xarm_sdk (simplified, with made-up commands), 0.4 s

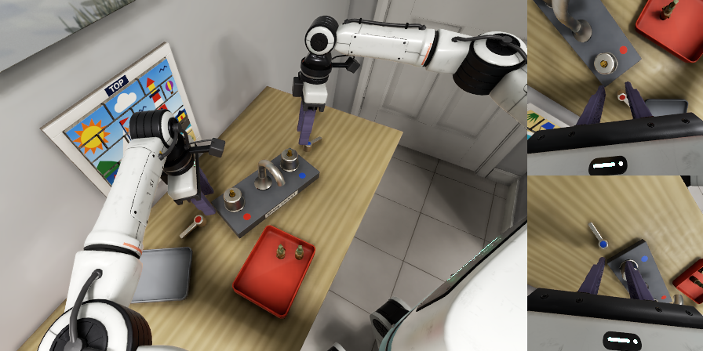R 596 -76 97, -2 14 -99, -84 54 10, 44. L 558 232 90, 1 -14 -99, -92 39 -7, 44. Base. Camera 174 281 660, 52 -28 -81, -54 -84 -6
right.set_servo_cartesian([595.9, -75.8, 96.6, 174.5, 6.4, -123.2])
right.set_gripper_position(292)
left.set_servo_cartesian([557.8, 232.0, 90.1, -176.2, -6.8, -113.6])
left.set_gripper_position(292)
base.move(0.0, 0.0, 0.0)

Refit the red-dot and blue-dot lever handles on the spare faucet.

right.set_servo_cartesian([607.7, -107.5, 63.4, 179.5, 12.6, -84.9])
left.set_servo_cartesian([562.0, 266.9, 60.2, -179.4, -12.3, -84.7])
base.move(0.1, 0.1, 0.0)
